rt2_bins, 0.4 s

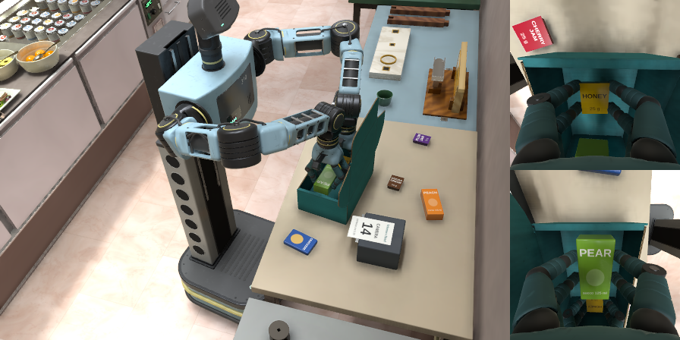R 424 -43 908, 1 -5 -100, -100 0 -1, 42, tips 19 -28 131, 19 30 131, -19 29 131, -19 -29 131. L 427 80 870, -4 1 -100, 100 -1 -4, 33, tips 19 24 131, 19 -25 131, -19 -25 131, -19 25 131. Base. Camera 800 -978 1937, -40 60 -70, 88 47 -10

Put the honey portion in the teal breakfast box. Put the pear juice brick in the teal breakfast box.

0 132 130 84 133 130 128 192 128 128 128 128 128 128 128 128 128 128 128 128 129 130 103 128 124 128 213 128 128 128 128 128 128 128 128 128 128 128 128 128 128 128
